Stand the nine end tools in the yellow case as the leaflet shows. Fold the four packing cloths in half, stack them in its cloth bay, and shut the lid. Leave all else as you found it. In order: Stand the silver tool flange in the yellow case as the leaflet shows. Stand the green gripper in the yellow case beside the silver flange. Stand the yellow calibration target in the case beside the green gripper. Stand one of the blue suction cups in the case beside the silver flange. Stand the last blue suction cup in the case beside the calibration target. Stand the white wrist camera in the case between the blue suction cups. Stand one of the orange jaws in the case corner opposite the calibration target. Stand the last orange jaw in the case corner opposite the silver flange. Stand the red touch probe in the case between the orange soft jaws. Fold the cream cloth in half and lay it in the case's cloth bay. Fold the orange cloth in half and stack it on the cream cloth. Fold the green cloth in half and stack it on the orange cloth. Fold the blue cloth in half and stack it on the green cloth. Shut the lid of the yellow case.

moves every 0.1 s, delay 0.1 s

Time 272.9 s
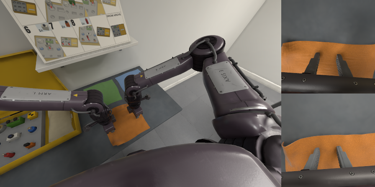C552 R494650319500600500553500415040e558543324 L458650296500600500448500585038e400539276 E485552

hold
hold
L500501499500499500509
hold
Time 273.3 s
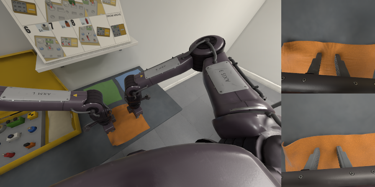C552 R494650319500600500553500415040e558543324 L458650296500600500448500585031e400539276 E485552

hold
hold
R501501499500500500495 L500501499500500500504
hold
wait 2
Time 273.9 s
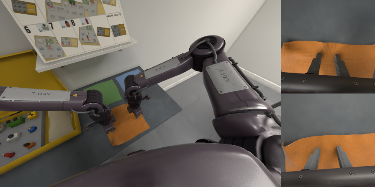C552 R494650319500600500553500415035e558543324 L458650296500600500448500585032e400539276 E485552

R500501500500500500494 L500501499500500500495
hold
hold
R501501499500500500495 L500501499500500500494
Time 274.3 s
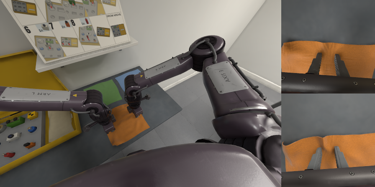C552 R494650319500600500553500415029e558543324 L458650296500600500448500585030e400539276 E485552

hold
R501501499500500500495 L500501499500500501495
hold
hold
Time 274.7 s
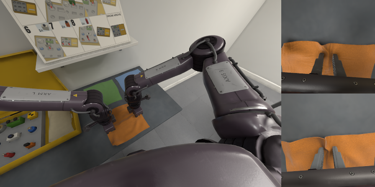C552 R494650319500600500553500415020e558543324 L458650296499600500448500585020e400539276 E485552

R500501500500500500494 L500501499500500500494
hold
hold
R501501499500500500495 L500501500500500500495
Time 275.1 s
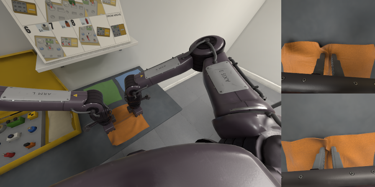C552 R494650319500600500553500415015e558543324 L458650296500600500448500585015e400539276 E485552

hold
hold
R501501499500500500495 L500501499500499500495
R501501499500500500495 L500501499500499500495
